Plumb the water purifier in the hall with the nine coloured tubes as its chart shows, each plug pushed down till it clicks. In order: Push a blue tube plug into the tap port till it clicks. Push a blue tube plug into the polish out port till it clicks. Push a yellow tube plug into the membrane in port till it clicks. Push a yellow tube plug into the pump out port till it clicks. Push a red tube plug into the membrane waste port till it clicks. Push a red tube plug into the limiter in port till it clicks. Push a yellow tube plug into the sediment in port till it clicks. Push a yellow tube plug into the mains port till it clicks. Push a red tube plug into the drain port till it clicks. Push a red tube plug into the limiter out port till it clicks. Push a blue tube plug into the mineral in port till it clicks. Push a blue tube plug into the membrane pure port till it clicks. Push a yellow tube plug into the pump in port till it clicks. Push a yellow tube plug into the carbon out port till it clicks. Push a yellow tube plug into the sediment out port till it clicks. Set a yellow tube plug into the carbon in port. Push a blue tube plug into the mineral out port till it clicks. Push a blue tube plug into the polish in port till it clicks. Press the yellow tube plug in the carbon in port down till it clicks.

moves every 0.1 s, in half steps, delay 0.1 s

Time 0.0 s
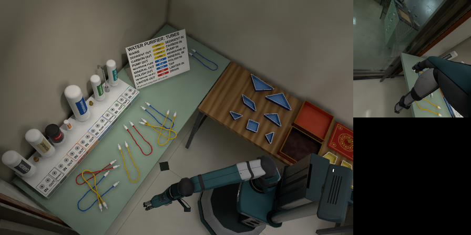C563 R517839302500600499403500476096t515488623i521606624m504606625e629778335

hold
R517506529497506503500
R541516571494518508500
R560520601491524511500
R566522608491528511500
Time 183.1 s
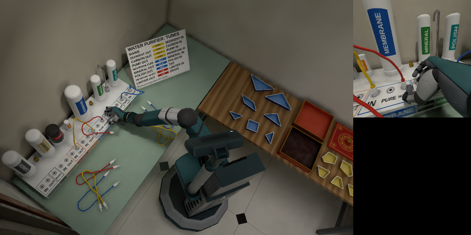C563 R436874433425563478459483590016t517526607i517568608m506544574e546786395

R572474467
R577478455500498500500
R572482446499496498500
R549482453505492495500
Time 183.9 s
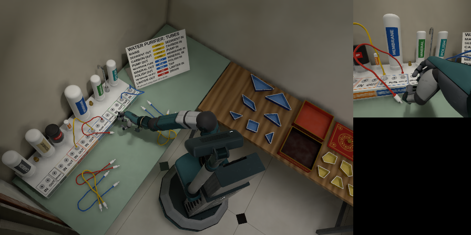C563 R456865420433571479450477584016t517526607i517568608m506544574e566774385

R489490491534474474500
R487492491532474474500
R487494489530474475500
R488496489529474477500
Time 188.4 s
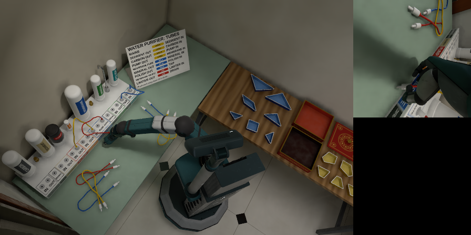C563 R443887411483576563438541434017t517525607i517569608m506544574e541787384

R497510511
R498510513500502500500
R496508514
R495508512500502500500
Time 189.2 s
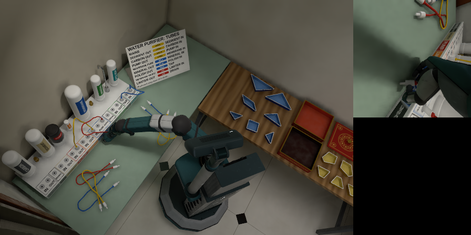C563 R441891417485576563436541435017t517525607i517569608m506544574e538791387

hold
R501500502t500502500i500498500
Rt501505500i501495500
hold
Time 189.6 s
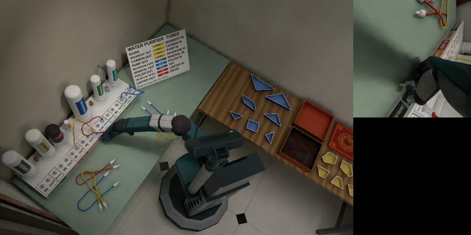C563 R441891417485576563436541435016t517525607i517569608m506544574e538791387

Ri500495500
Rt499497500i500495500
R500500500i500495500
Ri501495500
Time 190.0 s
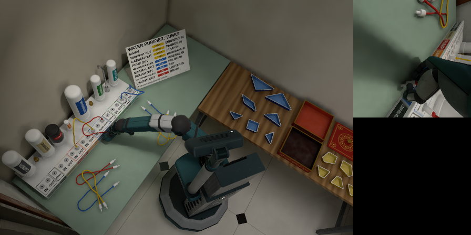C563 R441891417485576563436541436010t518528607i518563608m506544574e538791387

Rt500499500i501495500
Ri500495500
Ri500495500
Ri500495500
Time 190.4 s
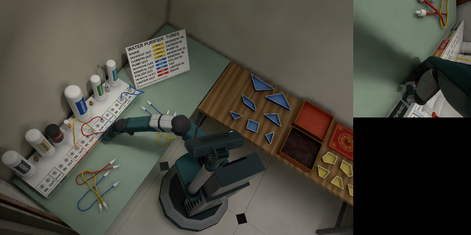C563 R441891417485576563436541436010t517526607i519557608m506544574e538791387

Ri501495500
Ri501495499
Ri501495499
Rt500503499i500498499
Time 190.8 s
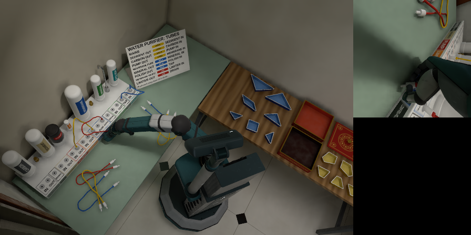C563 R441891417485576563436541436006t517526607i520550608m506544574e538791387

Rt500501500i499501500
Rt501505500
Rt501505500
Rt500502500i500499500
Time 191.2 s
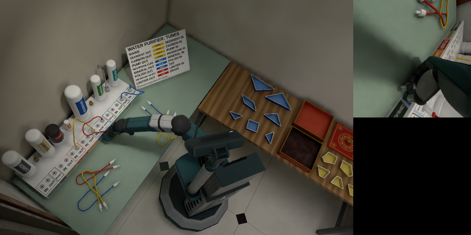C563 R441891417485576563436541436003t517529607i519550608m506544574e538791387

Rt500503498i501497498m500500498
Rt500503498i501496498m500500497
Rt500505500i500501500m500500501
Rt500504501m500500502
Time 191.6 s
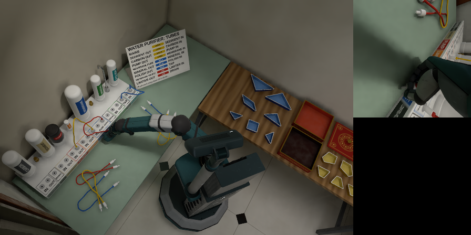C563 R441891417485576563436541436000t518533605i520548606m507544573e538791387

Rt500504501i499503502
Rt500504500
Rt500505500
Rt500494500i498513500
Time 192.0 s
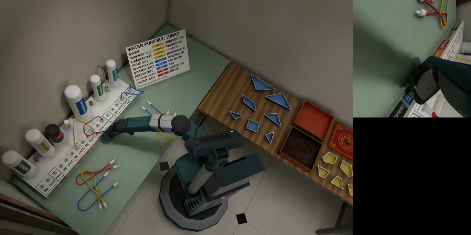C563 R441891417485576563436541436000t518537606i519551608m507544575e538791387

Rt500488500i498518500
Rt499488501i498515499
Ri499507500
Rt500497500
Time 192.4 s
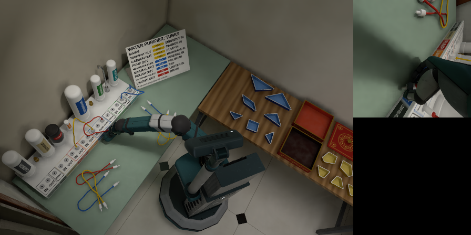C563 R441891417485576563436541436012t517529607i517566608m507544575e538791387

hold
R500496500
R499488498
R501480498
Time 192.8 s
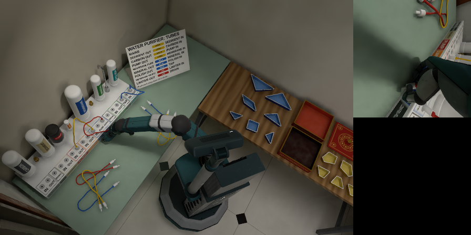C563 R441891417485576563436541436015t517526607i517568608m507544575e538791387

R503478495
R503480495
R502482493500498500500
R502482491
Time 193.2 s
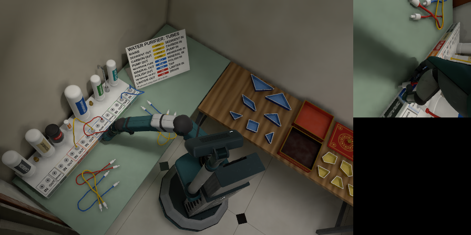C563 R441886416485576563436541435015t517526607i517568608m507544575e539789386

R503484489500498500500
R504484484500498500500
R507484479500496500500
R505484476500496500500
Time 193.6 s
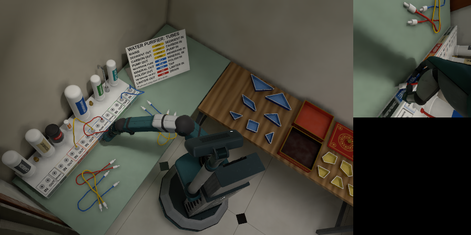C563 R442882412484576563437541434015t517526607i517568608m507544575e542787384

R507486473500496500500
R505490476500496500500
R504494486
R501498496
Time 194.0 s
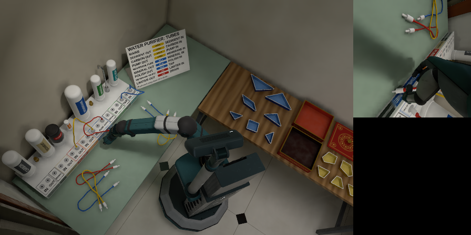C563 R443880408482576562439541432015t517526607i517568608m507544575e544785383

hold
hold
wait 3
R502504501504494501500t500499500i500501500
R503510503508486500500
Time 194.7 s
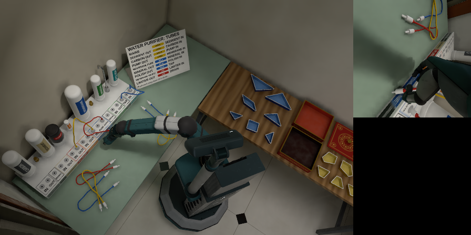C563 R443880408482576562439541432015t517526607i517568608m507544575e544785383

R502512506510484499500
R502512508511486501500
R501512510509488502500
R501510510508488500500
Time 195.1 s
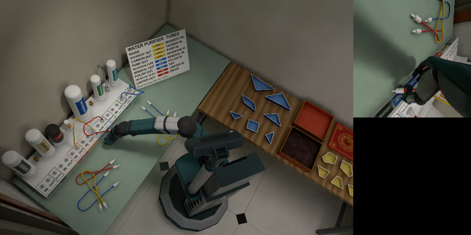C563 R443882409475572565446546429016t517525607i517569608m507544575e544785383

R499512511508490500500
R498512513507490502500
R498514515506492500500
R496514516506494500500
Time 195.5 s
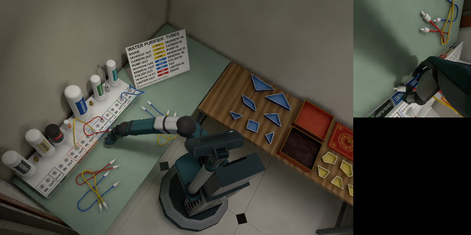C563 R443885411470568567452550428016t517525607i517569608m507544575e543786384

R496512516504496501500
R497512518
R493512519502500499500
R491514519
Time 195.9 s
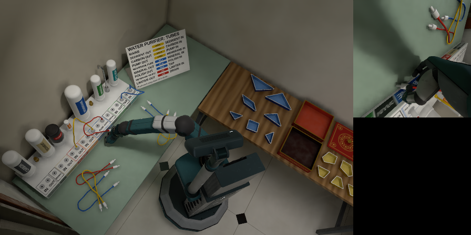C563 R442888415468565568454552428016t517525607i517569608m507544575e540788385

R488514522500502500500
R484512525501504502500
R488506518
R496502507500500500500
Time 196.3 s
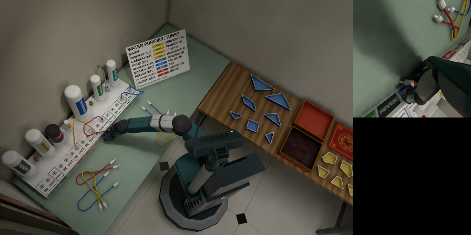C563 R439890419469565569453552429016t517525607i517569608m507544574e538790387

hold
R499502502
Rt500502500i500498500m499500501
Rt500505500i500495500
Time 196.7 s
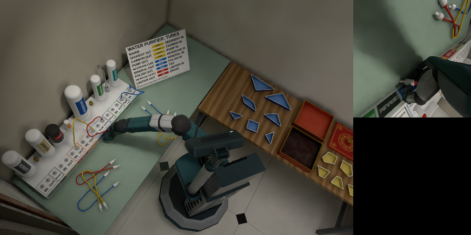C563 R439891420469565569453553429016t517525607i517568608m507544574e538791387

Rm500500501
Ri501495500m500500501
Rt500502500i501495500
Rt500497500i501495500
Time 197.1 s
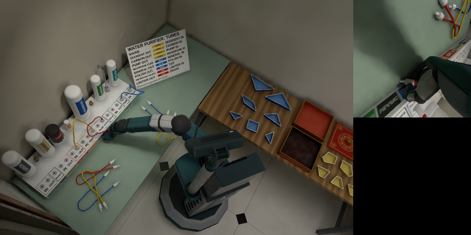C563 R439891420468565569453553429010t517529607i518564608m506543573e538791387

Ri501495500
Ri500495500
Ri500495500
Ri500495500
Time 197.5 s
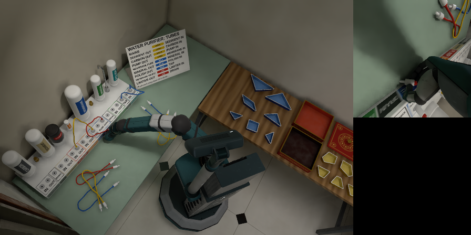C563 R439891420468565569453553429009t517527607i519558608m506543573e538791387

Ri501495500
Rt500502499i500498499
Rt501510497i502492495m500500499
Rt502516494i503487491m500500497
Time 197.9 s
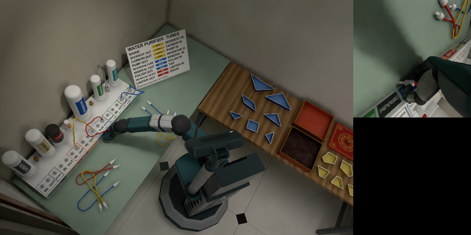C563 R439891420469565569453553429007t517526607i519554609m506543573e538791387

Rt502518492i503484489
Rt502518491i503482488m500500497
Rt502518490m500500497
Ri504481487m500500497
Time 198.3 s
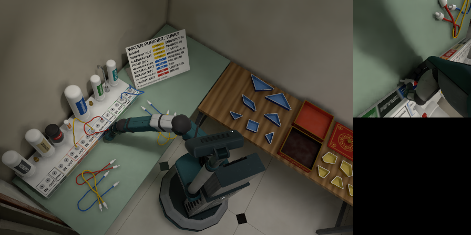C563 R439890420469565569453553429004t518531607i519555609m506544570e538791387

Ri504480486m500500497
Rt502518489i504481487
Rt501515491i503484489m500500499
Rt500507497i501496495m500500502
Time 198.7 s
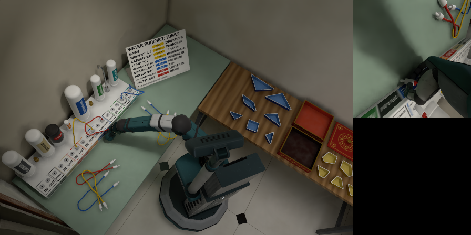C563 R439890420469565569453553429003t518532608i519555610m506544567e538791387

Rt500498499i499508498m500498505
Rt499495499i498511498m500500506
Rt499494500i498512499m500500503
Rt499495500i499506500m500501504
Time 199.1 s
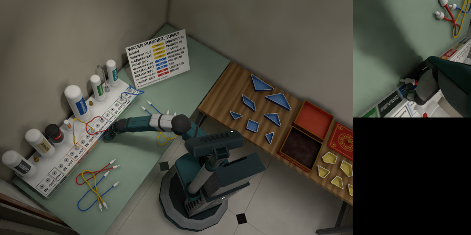C563 R439891420469565569452553430012t517528607i517566607m506542570e538791388

Rt500499500m500502506
Ri500499501m500502506
Rm499502506
Rm499502505
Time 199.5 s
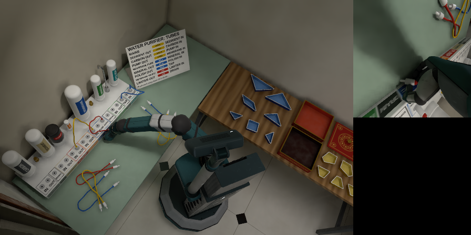C563 R439891420469565569452552429014t517526607i517567608m507543573e538791387

R499500504
R498496507
R496496507m500502504
Rm500502503
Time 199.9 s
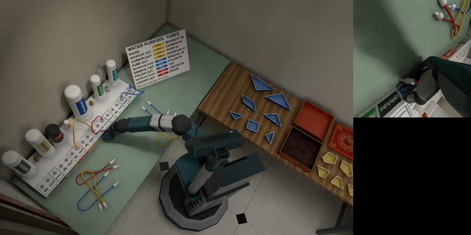C563 R439890420469565569453553430014t517527607i517567608m506544575e538791387

hold
hold
Rt500505500i500495500m500501501
Ri501494500m500500499
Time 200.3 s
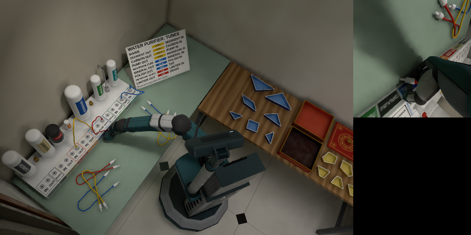C563 R439890421469565570453553430014t517527607i517567608m506544575e538791388

hold
Ri501494500
Rt500502500i500494500
Rt500501500i500494500
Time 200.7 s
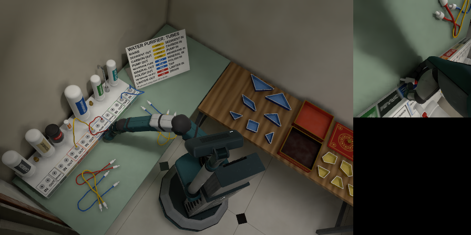C563 R439890421469565570453553430005t517532607i518560608m506544573e538791388

Rt501501498i501496498
Rt501509495i502490494m500500499
Rt502516492i503485490m500500497
Rt502518491i503483489m500500497
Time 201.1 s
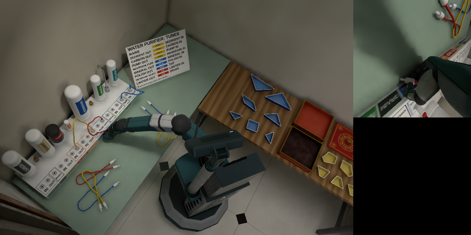C563 R439890421469565570453553430003t517532606i519557608m506544572e538791388

Ri503484490m500500497
Rm500500497
Rm500500497
Ri503483490m500500497
